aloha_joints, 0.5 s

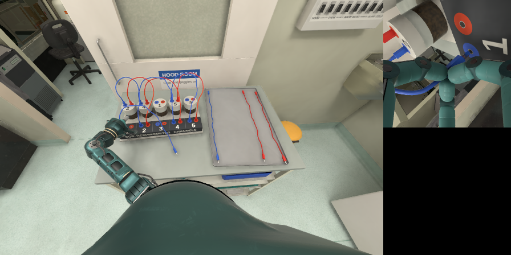R joints -45 30 73 -74 -73 -65, 623 297 956, 78 12 -61, -45 78 -43, 4, tips 0 -9 139, 9 5 133, -10 6 139. Torso joints 686. Base. Head -8 54. Camera 102 -10 1570, 58 -8 -81, -14 -99 0
[-0.777, 0.522, 1.277, -1.288, -1.273, -1.136, 0.03, 0.000, -0.009, 0.139, 0.009, 0.005, 0.133, -0.010, 0.006, 0.139, 0.686, 0.000, 0.000, 0.000, -0.144, 0.950]

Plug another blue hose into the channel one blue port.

[-0.775, 0.520, 1.231, -1.301, -1.259, -1.089, 0.00, 0.000, -0.002, 0.133, 0.009, 0.006, 0.134, -0.001, 0.001, 0.133, 0.685, 0.000, 0.000, 0.000, -0.144, 0.950]
